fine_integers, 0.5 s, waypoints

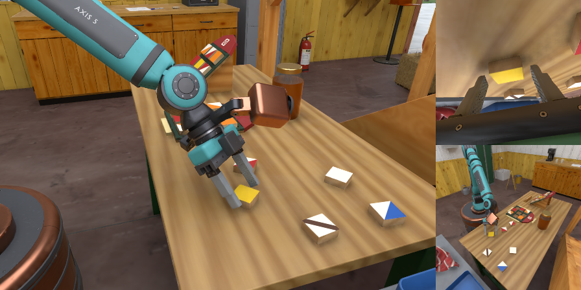R 831 -97 23, 54 -28 -79, 46 89 0, 67. Camera 815 -597 404, -6 87 -49, 100 7 0
83062,-9720,2337,5873,24224,-2022,6715

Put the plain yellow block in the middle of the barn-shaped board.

83086,-9723,2241,5879,24222,-2025,2407
